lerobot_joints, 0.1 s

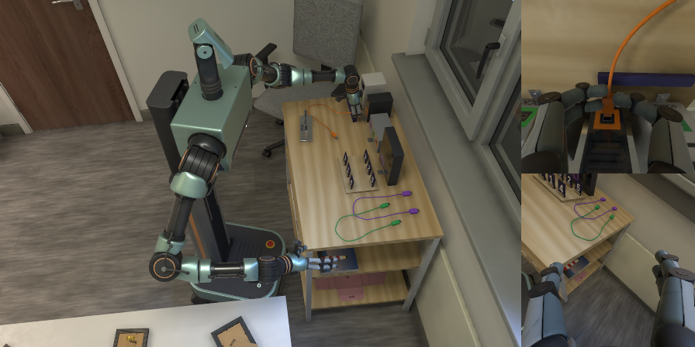R joints -25 45 115 87 -35 8, 447 -246 142, 61 62 -49, 79 -47 38, 126, tips 0 -75 146, 12 74 147, -12 74 147. L joints 14 45 63 45 -74 -92, 484 599 43, 17 4 -98, -29 96 -1, 7, tips 0 14 129, 12 -8 129, -12 -13 131. Torso joints 737. Base. Camera 546 -1024 1558, -21 60 -77, 97 25 -8
{"right_j1.pos": -25.4, "right_j2.pos": 45.5, "right_j3.pos": 114.6, "right_j4.pos": 86.8, "right_j5.pos": -34.6, "right_j6.pos": 8.3, "right_grip.pos": 100, "right_thumb_x.pos": 0.0, "right_thumb_y.pos": -74.9, "right_thumb_z.pos": 145.6, "right_index_x.pos": 11.5, "right_index_y.pos": 73.6, "right_index_z.pos": 146.7, "right_middle_x.pos": -11.5, "right_middle_y.pos": 73.6, "right_middle_z.pos": 146.7, "left_j1.pos": 14.3, "left_j2.pos": 45.4, "left_j3.pos": 62.6, "left_j4.pos": 44.7, "left_j5.pos": -74.4, "left_j6.pos": -92.5, "left_grip.pos": 6, "left_thumb_x.pos": 0.0, "left_thumb_y.pos": 14.1, "left_thumb_z.pos": 129.4, "left_index_x.pos": 11.5, "left_index_y.pos": -7.9, "left_index_z.pos": 129.0, "left_middle_x.pos": -11.5, "left_middle_y.pos": -12.7, "left_middle_z.pos": 131.0, "t1.pos": 737.0, "forward.pos": 0.0, "left.pos": 0.0, "turn_left.pos": 0.0}

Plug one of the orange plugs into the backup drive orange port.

{"right_j1.pos": -25.4, "right_j2.pos": 45.5, "right_j3.pos": 114.7, "right_j4.pos": 86.8, "right_j5.pos": -34.5, "right_j6.pos": 8.2, "right_grip.pos": 100, "right_thumb_x.pos": 0.0, "right_thumb_y.pos": -74.9, "right_thumb_z.pos": 145.6, "right_index_x.pos": 11.5, "right_index_y.pos": 73.6, "right_index_z.pos": 146.8, "right_middle_x.pos": -11.5, "right_middle_y.pos": 73.6, "right_middle_z.pos": 146.8, "left_j1.pos": 15.4, "left_j2.pos": 44.4, "left_j3.pos": 61.1, "left_j4.pos": 43.4, "left_j5.pos": -73.8, "left_j6.pos": -93.2, "left_grip.pos": 0, "left_thumb_x.pos": 0.0, "left_thumb_y.pos": -5.8, "left_thumb_z.pos": 115.2, "left_index_x.pos": 11.5, "left_index_y.pos": 5.7, "left_index_z.pos": 120.1, "left_middle_x.pos": -11.5, "left_middle_y.pos": 5.6, "left_middle_z.pos": 120.3, "t1.pos": 737.0, "forward.pos": -0.1, "left.pos": 0.0, "turn_left.pos": 0.0}
